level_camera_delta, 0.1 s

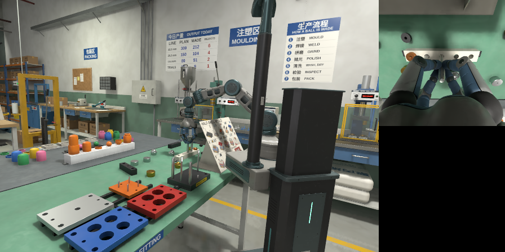R 5 302 1353, 0 100 1, -98 0 -22, 7, tips 0 -13 155, 13 0 156, 0 13 156, -13 0 156. Base. Camera 1207, 1 15 99, 100 -5 0

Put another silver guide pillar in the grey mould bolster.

R490475489500500500493t500517490i472500480m500473481r528500480 B500500500
